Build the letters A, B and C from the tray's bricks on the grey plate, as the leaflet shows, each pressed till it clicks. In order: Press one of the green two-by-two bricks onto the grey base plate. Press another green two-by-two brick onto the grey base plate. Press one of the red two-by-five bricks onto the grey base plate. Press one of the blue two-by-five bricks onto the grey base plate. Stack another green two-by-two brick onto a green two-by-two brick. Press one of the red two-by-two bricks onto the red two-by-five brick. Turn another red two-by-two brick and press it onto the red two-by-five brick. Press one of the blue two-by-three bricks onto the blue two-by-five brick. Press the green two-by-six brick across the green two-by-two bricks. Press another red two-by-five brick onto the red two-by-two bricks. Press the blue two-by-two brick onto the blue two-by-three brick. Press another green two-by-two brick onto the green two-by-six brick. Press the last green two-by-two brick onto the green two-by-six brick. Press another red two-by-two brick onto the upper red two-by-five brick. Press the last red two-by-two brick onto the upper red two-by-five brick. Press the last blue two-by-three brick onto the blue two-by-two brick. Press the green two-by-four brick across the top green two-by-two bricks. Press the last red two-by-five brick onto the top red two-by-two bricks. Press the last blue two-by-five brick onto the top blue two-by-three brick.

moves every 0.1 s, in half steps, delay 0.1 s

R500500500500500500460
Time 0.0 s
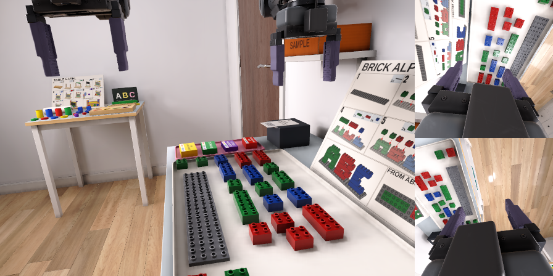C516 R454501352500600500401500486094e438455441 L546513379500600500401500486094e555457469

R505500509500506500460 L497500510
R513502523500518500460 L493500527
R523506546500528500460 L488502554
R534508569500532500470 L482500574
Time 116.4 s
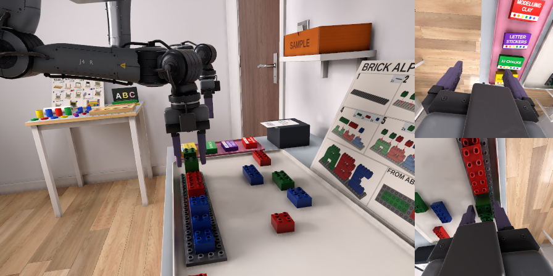C516 R486556391500600500401500487044e399488393 L498548490500600500501500400094e413492522

R502436496e496494446
R507424493
R531450472
R557490449
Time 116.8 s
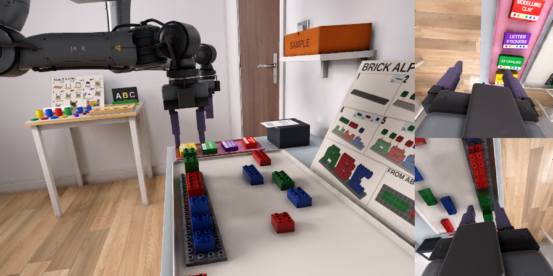C516 R488542390500600500401500487044e399487382 L498548490500600500501500400094e413492522

R568514442
R568524438
R567528436
R567528436500502500500
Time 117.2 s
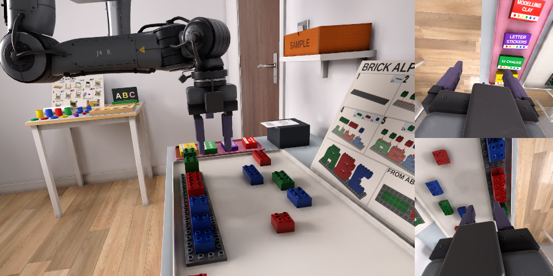C516 R502545376500600500401500487044e413492387 L498548490500600500501500400094e413492522

R567528436
R567528436
R567526436
R566528438
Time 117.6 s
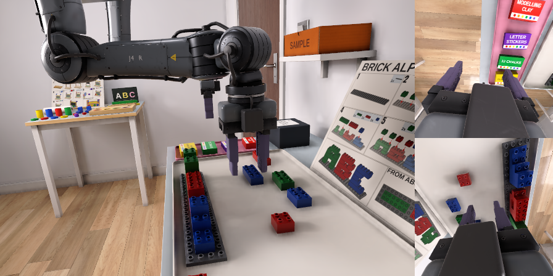C516 R517552362500600501401500488044e431493390 L498548490500600500501500400094e413492522

R554544448
R540558461
R520554482
R506542495
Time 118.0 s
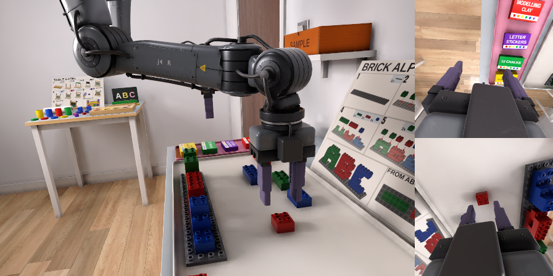C516 R528562352500600501401500488044e448491389 L498548490500600500501500400094e413492522

R498524500
hold
hold
R502518500
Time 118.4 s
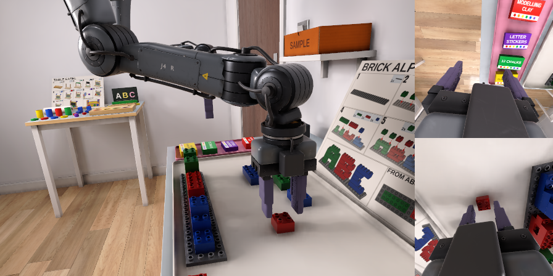C516 R529566352500600500401500488044e451490390 L498548490500600500501500400094e413492522

R502536500
R500530500
R500518500498502500500
R500510500
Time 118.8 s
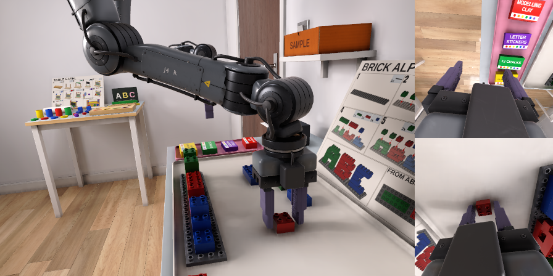C516 R529571352500600500401500488044e453490390 L498548490500600500501500400094e413492522

hold
hold
R500500500500500500472
hold
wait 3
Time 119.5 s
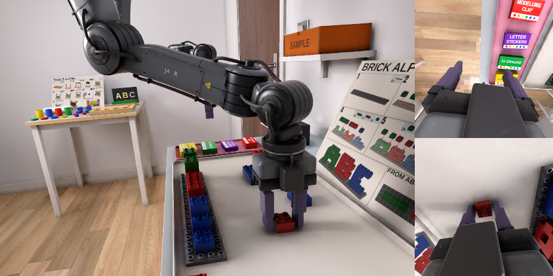C516 R529573352500600500401500489044e453490390 L498548490500600500501500400094e413492522

hold
hold
hold
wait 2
R491482505
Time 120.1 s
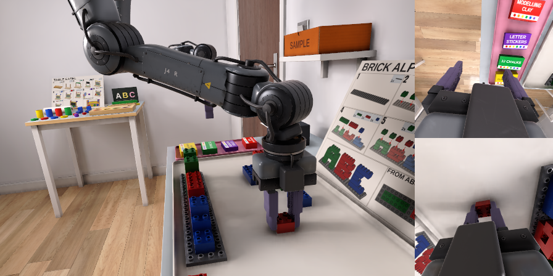C516 R529573352500600500401500489030e453490390 L498548490500600500501500400094e413492522

R477466515
R451460532500498500500
R429458548
R418460556
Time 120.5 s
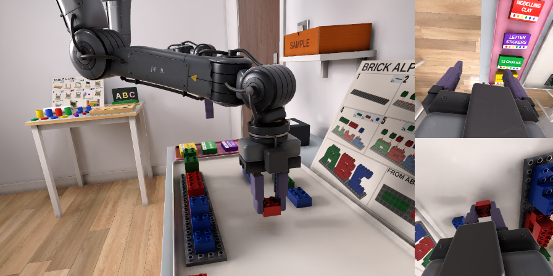C516 R522565356501600499401500488030e444492392 L498548490500600500501500400094e413492522

R418460556
R417460554
R417462554502498500500
R416466556
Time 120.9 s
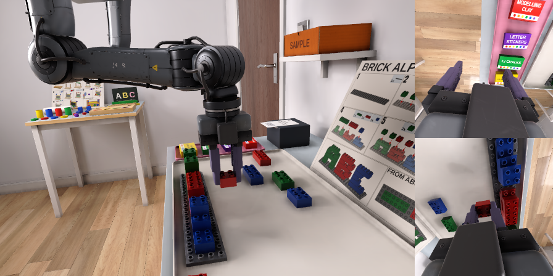C516 R506557367501600499401501488030e422493395 L498548490500600500501500400094e413492522

R420474555
R442498539500500502500
R468520520
R489518509
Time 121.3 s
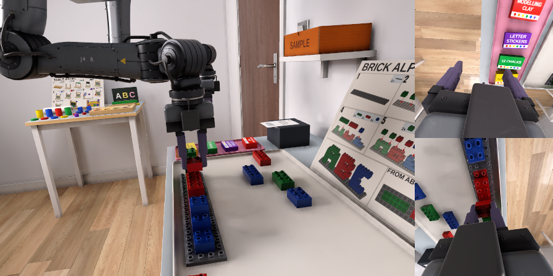C516 R488553379501600500401500487030e403489395 L498548490500600500501500400094e413492522

hold
R500502498
hold
hold
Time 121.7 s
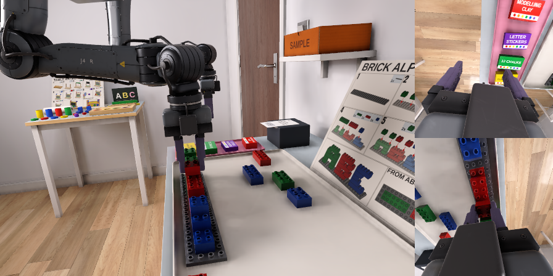C516 R488555379500600500401500487030e402489397 L498548490500600500501500400094e413492522

R502506500
R502510500
R498506500
R494502501
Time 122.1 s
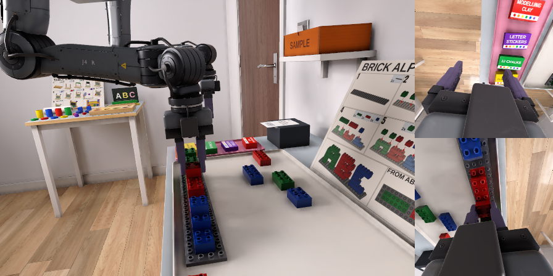C516 R488556379500600500401500487030e403489398 L498548490500600500501500400094e413492522

R500502500
R506504501
R504504500
R500506500
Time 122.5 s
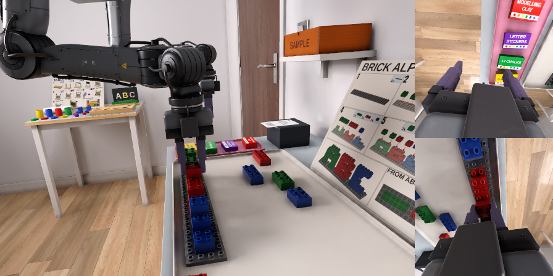C516 R488556379500600500401500487030e403489397 L498548490500600500501500400094e413492522

R496514500
R496520500
R494518501
hold
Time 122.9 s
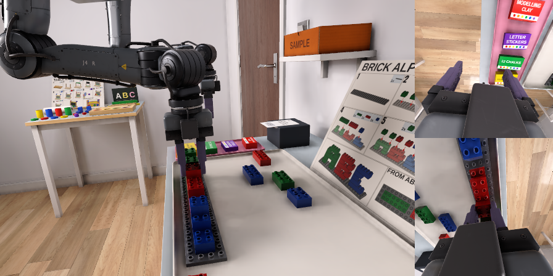C516 R488557379500600500401500487030e403489399 L498548490500600500501500400094e413492522

hold
hold
R498508500
R500502500500502502514
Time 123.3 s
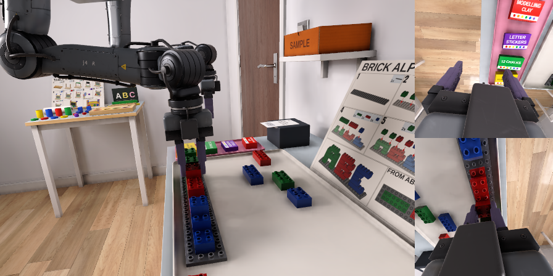C516 R488557379501600500401501487030e403489399 L498548490500600500501500400094e413492522

R500500500
hold
R500500500500500500500
hold
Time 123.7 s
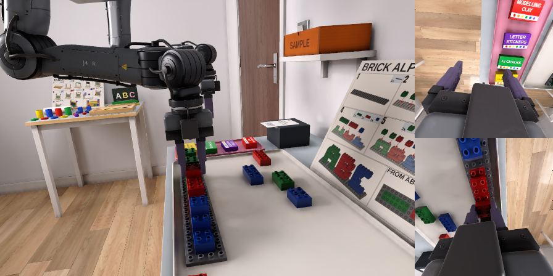C516 R488557379500600500401500487030e403489398 L498548490500600500501500400094e413492522

hold
hold
hold
R500482498
R501462492
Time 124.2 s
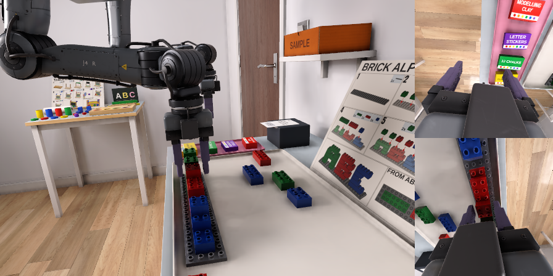C516 R488556379500600500401500487044e403489398 L498548490500600500501500400094e413492522

R502450466
R503446439
R505462419
R506484407
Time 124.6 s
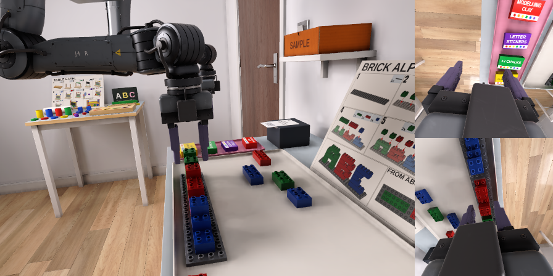C516 R489545369500600500401500487044e403489392 L498548490500600500501500400094e413492522

R505494403
R505494401
R505494399498502500500
R505494399
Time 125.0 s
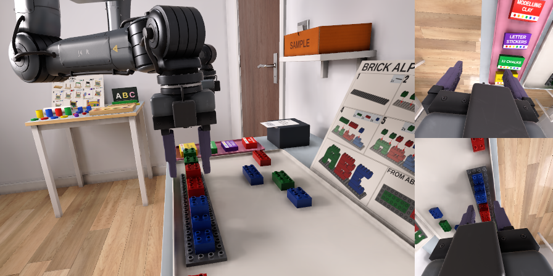C516 R490544348500600500401500487044e413492393 L498548490500600500501500400094e413492522

R505494401
R505500403
R505528417
R503558437
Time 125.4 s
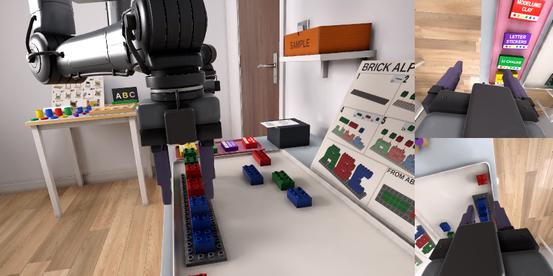C516 R491544326500600500401500488044e425493388 L498548490500600500501500400094e413492522

R500582468
R501590492
R500576502
R498552502
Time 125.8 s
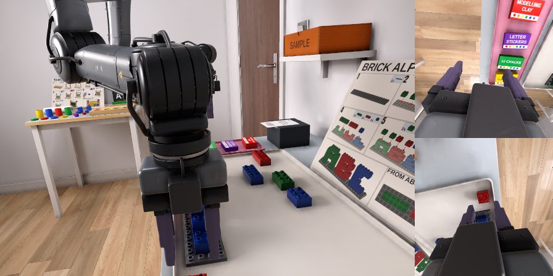C516 R491559319500600500401500488044e436493388 L498548490500600500501500400094e413492522

R498526500
hold
hold
hold
R502512500
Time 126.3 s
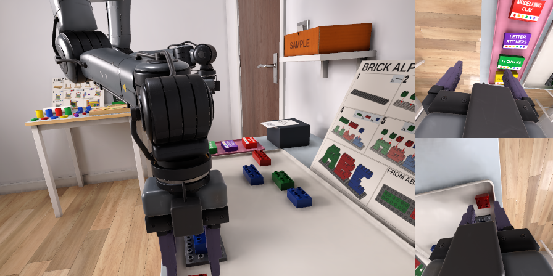C516 R491566320500600500401500488044e438493389 L498548490500600500501500400094e413492522

R502526500502502500500
R502524500
R500516500
R500508500
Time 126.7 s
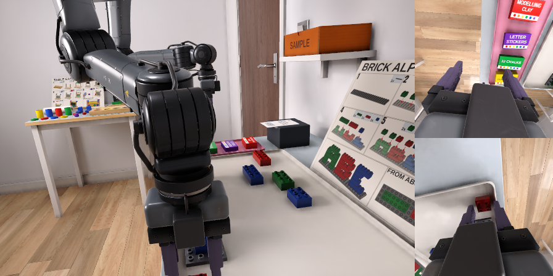C516 R491570320500600501401500489044e440492389 L498548490500600500501500400094e413492522

hold
hold
R500500500498500500472
hold
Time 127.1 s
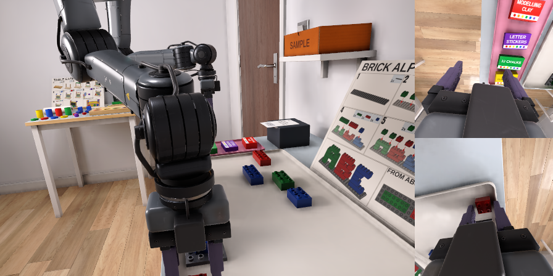C516 R491571320500600500401500489044e441492389 L498548490500600500501500400094e413492522

hold
hold
hold
hold
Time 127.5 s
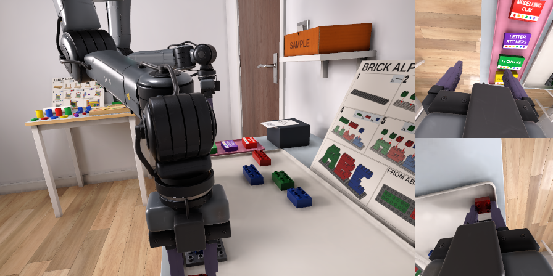C516 R491571320500600500401500489031e440492389 L498548490500600500501500400094e413492522

hold
hold
R500484500
R500464502
R499440506
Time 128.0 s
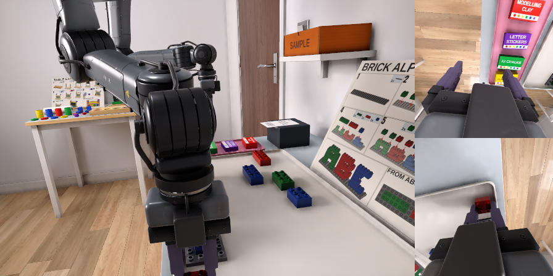C516 R491569320500600499401500489030e440492389 L498548490500600500501500400094e413492522

R498426516
R499436542502498500500
R498458571
R496478589
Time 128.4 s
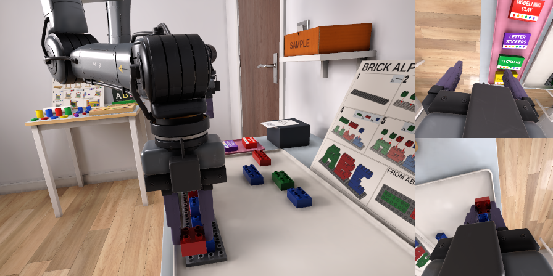C516 R491555326500600500401500488030e432493390 L498548490500600500501500400094e413492522

R497492595
R496496593500498500500
R496496593
R496496593
